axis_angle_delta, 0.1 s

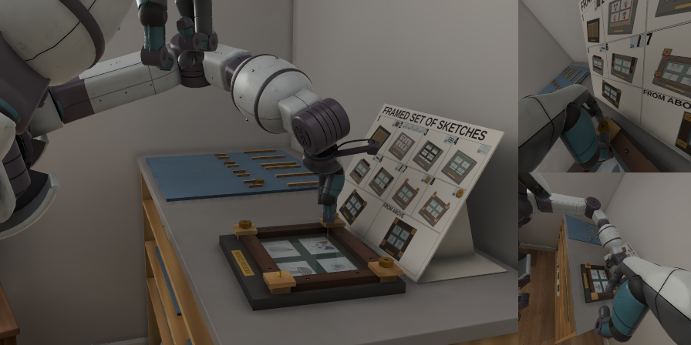R 342 -444 384, 0 0 -100, 71 71 0, 16, tips 24 32 133, 26 84 135, 8 55 93. L 747 -117 44, 1 2 -100, -51 -86 -2, 9, tips 24 -36 133, 26 -76 135, 9 -56 79. Base. Camera 167 -1109 427, 38 89 -24, 92 -39 0

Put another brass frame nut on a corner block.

right position: 0.1 0.0 -0.1; rotation: -0.64 0.71 -0.30 0.1; gripper: 1.6; thumb: 0.0 0.0 0.0; middle: 0.0 0.0 0.0
left position: 0.3 0.1 -0.1; rotation: 0.00 0.00 -1.00 25.7; gripper: 0.0; thumb: 0.1 -0.6 -0.2; index: 0.1 0.8 -0.3; middle: 0.0 0.0 0.1
base: 0.0 0.0 0.0
